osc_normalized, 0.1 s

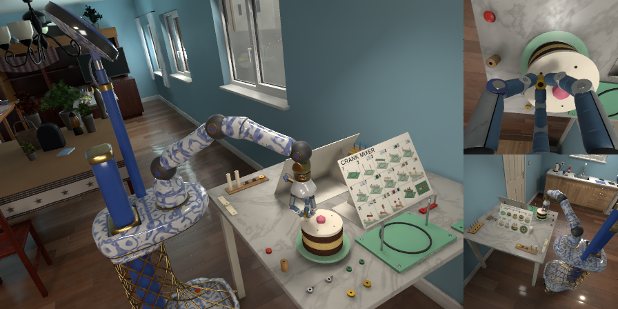R 461 -450 171, 0 0 -100, 93 -37 1, 12, tips 0 -14 146, 12 7 146, -13 7 146. Base. Camera -83 -1231 876, 32 85 -41, 90 -41 -16

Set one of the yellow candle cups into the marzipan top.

[0.002, -0.004, -0.010, 0.000, 0.000, 0.000, 1.00, 0.000, 0.000, 0.000, 0.000, 0.000, 0.000, 0.000, 0.000, 0.000, 0.000, 0.000, 0.000]
